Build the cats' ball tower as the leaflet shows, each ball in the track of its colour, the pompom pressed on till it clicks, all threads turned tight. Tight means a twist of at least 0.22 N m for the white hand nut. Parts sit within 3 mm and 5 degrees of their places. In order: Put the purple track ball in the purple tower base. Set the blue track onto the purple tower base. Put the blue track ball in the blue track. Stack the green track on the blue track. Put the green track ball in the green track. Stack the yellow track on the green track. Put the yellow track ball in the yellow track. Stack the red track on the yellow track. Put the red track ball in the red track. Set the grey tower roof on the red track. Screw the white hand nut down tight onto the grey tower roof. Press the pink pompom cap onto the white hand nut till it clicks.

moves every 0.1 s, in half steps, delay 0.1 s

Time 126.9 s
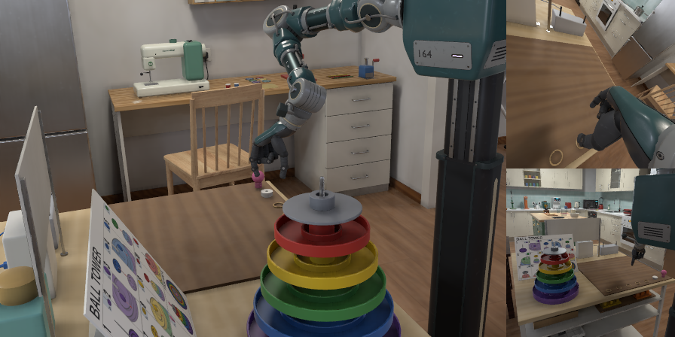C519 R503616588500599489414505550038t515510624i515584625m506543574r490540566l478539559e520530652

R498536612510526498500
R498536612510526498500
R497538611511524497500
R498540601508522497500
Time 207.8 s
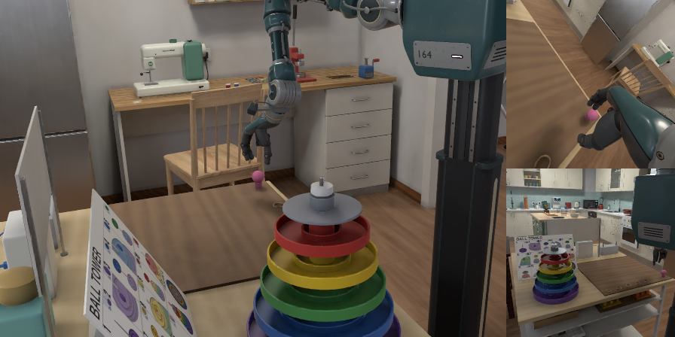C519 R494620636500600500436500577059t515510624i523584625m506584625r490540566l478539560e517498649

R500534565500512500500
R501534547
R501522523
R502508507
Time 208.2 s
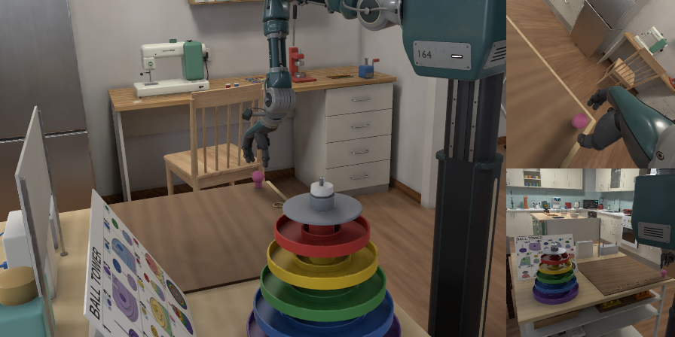C519 R494627648500600500441500581059t515510624i523584625m506584625r490540566l478539560e517501650

hold
hold
R501498499500502500500
R503504500t500503500i500497500m500497500
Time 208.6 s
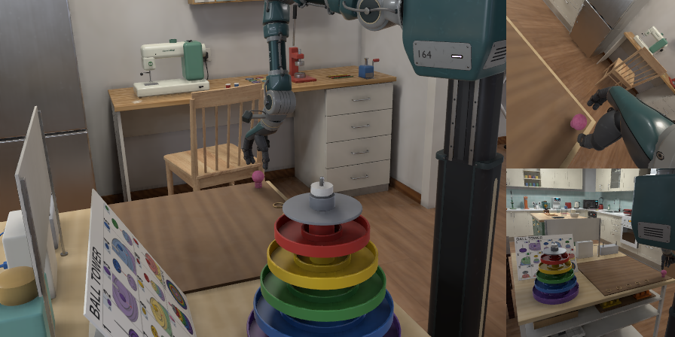C519 R494628649500600500441500581059t515510624i523584625m506584625r490540566l478539560e517502650

R501524501t500505500i500495500m500495500
R500546503i500495500m500495500
R500552503501500501500t500504500i500495500m500495500
R500542500t500504500i500495500m500495500
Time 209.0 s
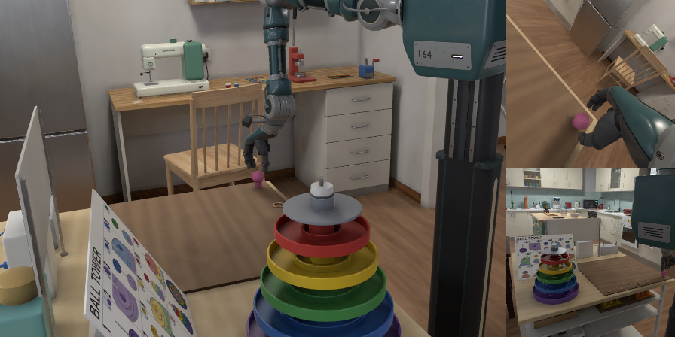C519 R494632650501600500442500581051t515514624i523580625m506580626r490540566l478539560e517507651

R501522499t500504500i500495500m500495500
Rt500504500i500496500m500495500
Rt500504500i500496500m500495500
Rt500504500i500496500m500495500
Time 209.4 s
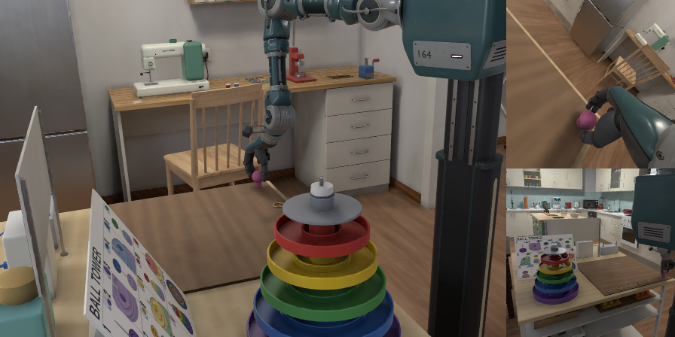C519 R494638650500600501442500581039t515518624i523573625m506573625r490540566l478539560e517513651

Rt500504500i500496500m500495500
Rt500505500i500496500m500495500
Rt500500499i500496500m500499500
Rt500507499i500498500m500496499
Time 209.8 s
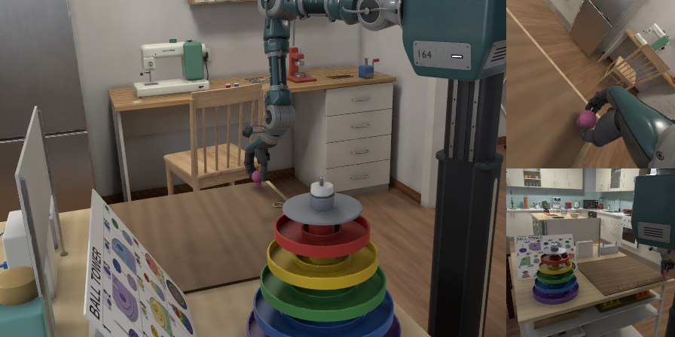C519 R494638650500600501442500581033t515521625i524570625m506569626r490540566l478539560e517513651

Rt502522495i499492498m500490496r500501498l501500498
Rt503535488i498486495m500484493r500500497
Rt504537486i498483494m499482492l501500497
Rt504537486i498482494m499481492r500500497
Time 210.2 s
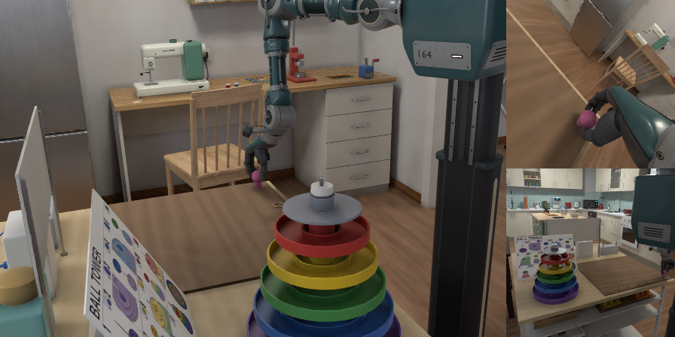C519 R493638650500600501442500581030t515523624i524569625m506568625r490540564l479539558e517513651

Rr500500497l501500498
Ri498482495r500500497l500500498
R503496494t503536486m500483493r500500497l500500498
R503472473500496500500
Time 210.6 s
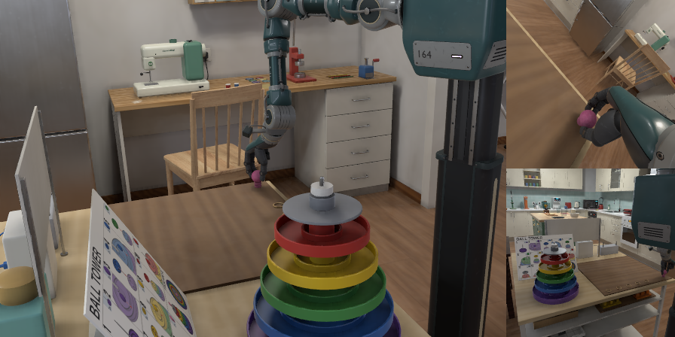C519 R494638650500600501442500581028t516524624i524568625m505566625r490540561l479540555e517513651

R503448443499490501500r500501497l500501498
R506438416499480501500
R508442399500472500500
R506448392500466500500r499501498l500501498
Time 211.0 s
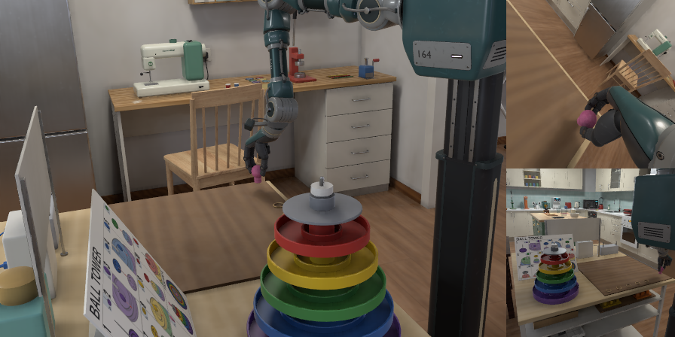C519 R494630640500600500436500577028t516524624i524568625m505567625r491541558l479540553e517507651

R506454389499462501500
R506456389499460501500
R507458388499460501500t502536486r500502499l500501499
R509458386499460501500
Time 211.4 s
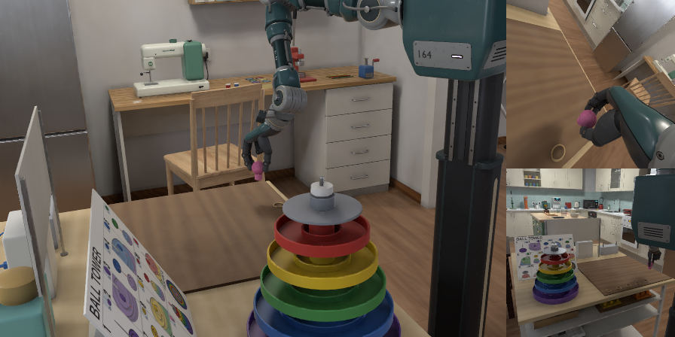C519 R495619615500600500417500556028t516523624i524568625m505566625r490541556l478541551e517508651

R509460386499462501500
R507460388499462501500
R507462388499460501500
R509462386499460501500
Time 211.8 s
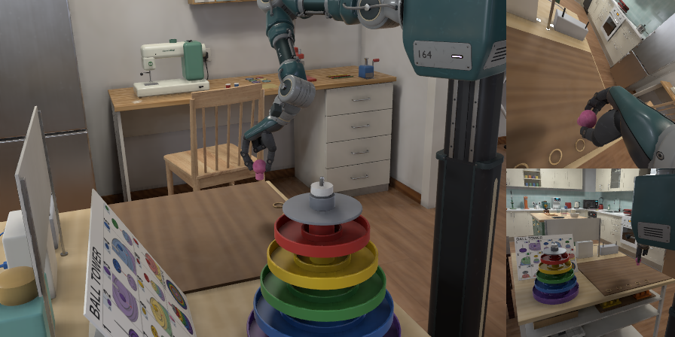C519 R496612592500600500405500531028t515523624i524568625m505567625r490543556l478542551e516518650

R509462386499460501500
R509460386500462503500
R512458389500462503500
R516456390499460501500
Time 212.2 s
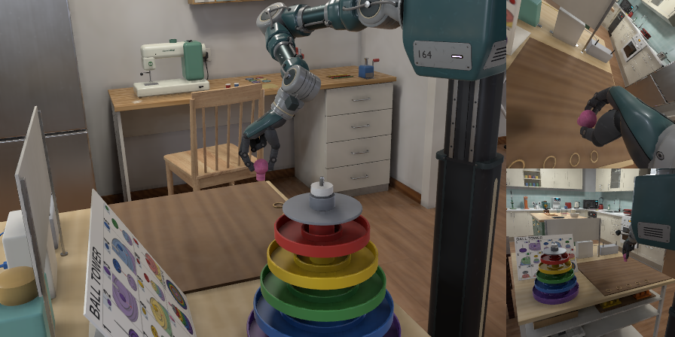C519 R497605572500600500400500508028t515523624i524568625m505567625r490543556l478542551e515531647

R519454390499460501500
R523452391499462501500
R525452393499462501500e477558425
R525450395500460503500e473544416
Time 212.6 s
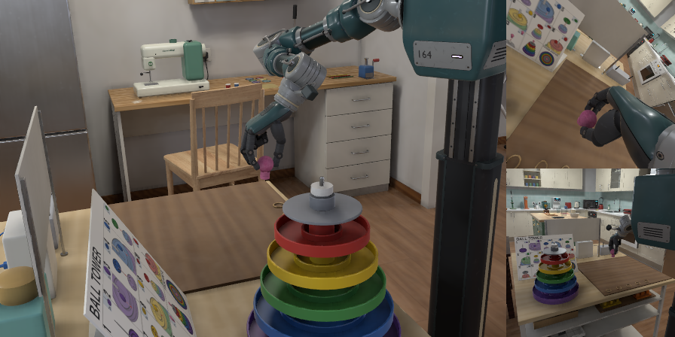C519 R501596549500600500402500480028t515523624i524568625m505567625r490543556l478542551e512548635

R528450395500460503500e473536411
R529450397499462501500
R529450397499462501500
R532448397500462500500
